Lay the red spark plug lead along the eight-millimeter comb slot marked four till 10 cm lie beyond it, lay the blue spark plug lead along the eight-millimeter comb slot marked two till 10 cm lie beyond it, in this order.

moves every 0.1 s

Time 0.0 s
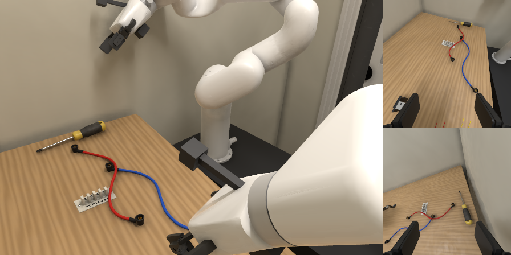C531 R442571480445559440452536580089e573546473 L502591336450568554566489575089e622524356

hold
R500501498500502499500
R501503494499504498494
R503507488498508496500
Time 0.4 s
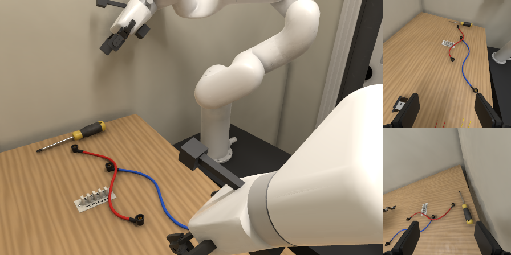C531 R442572478444559442455538581084e573547472 L502591336450568554566489575089e622524356

R504510483496512494489
R505512479496515493500
R505514478496517492495
R505515477496517492500
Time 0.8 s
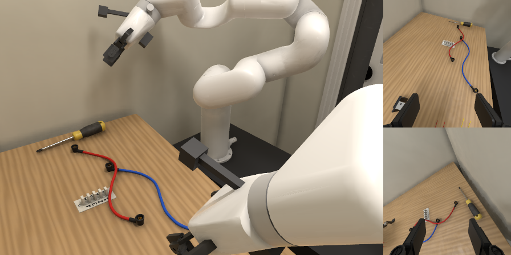C531 R444577470439562451477546586072e579556465 L502591336450568554566489575089e622524356

R505514477495517492495
R506514477495517492500e510533478
R506514477495517492495
R506515477496517491500
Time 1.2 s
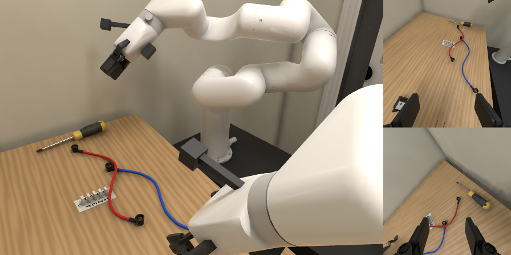C531 R446583461436566461503553585062e583569456 L502591336450568554565489575089e622524356

R505514478496517492496
R505514477495516492500
R506514477495517492495
R506513477495517491500e501525490
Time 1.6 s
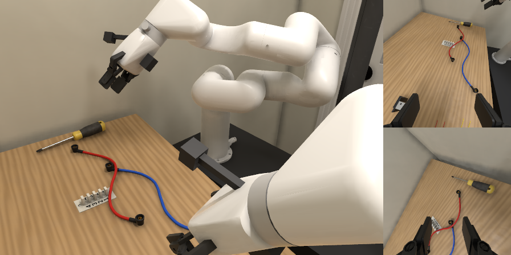C531 R448588452436571473529556577053e585581452 L502591336450568554565489575089e622524356

R506513477495517491495e500523489
R506514477495516492500
R506514477495516492495
R506514476495516491500
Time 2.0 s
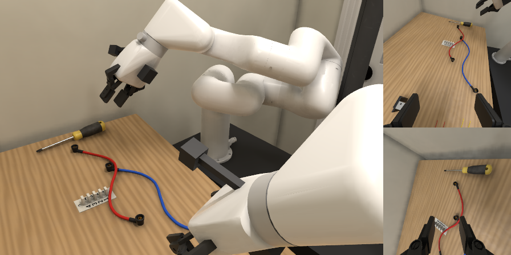C531 R450593444438576481549557566043e585590448 L502591336450568554565489575089e622524356

R506515476495517491495
R506515477496517491500e498502495
R506514477496517492495e498496498
R506514477495517491500e497492497
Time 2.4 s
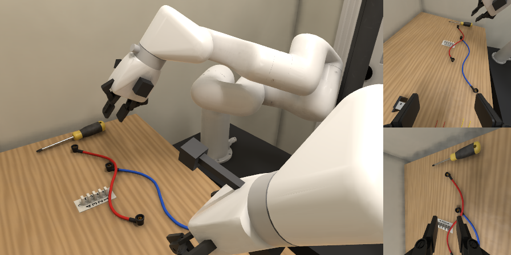C531 R452599435444582490570553548033e584591446 L502591336450568554565489575089e622524356

R507514476495516492495
R506514477495517491500
R506514477495517491495
R505514478495517491500
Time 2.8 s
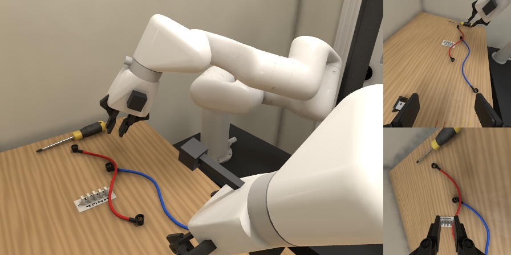C531 R455605424454589497586546524023e582589443 L502591336450568554565489575089e622524356

R505514480496516492496
R504514483496517492500e489497486
R503514484495517491500e488497485
R501520485496513491500
